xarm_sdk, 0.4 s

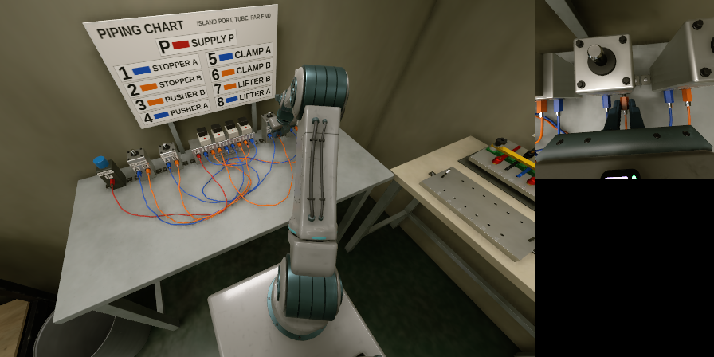R 676 -237 58, 40 0 -92, 2 -100 0, 14. Base. Head -24 49. Camera -6 118 638, 60 -27 -76, -41 -91 0
arm.set_servo_cartesian([675.9, -236.8, 58.5, 179.8, -23.6, 1.1])
arm.set_gripper_position(104)
base.move(0.0, 0.0, 0.0)
head.move(-24.1, 49.2)

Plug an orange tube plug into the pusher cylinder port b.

arm.set_servo_cartesian([689.4, -236.4, 58.6, 179.7, -23.9, 1.1])
arm.set_gripper_position(3)
base.move(0.1, 0.0, 0.0)
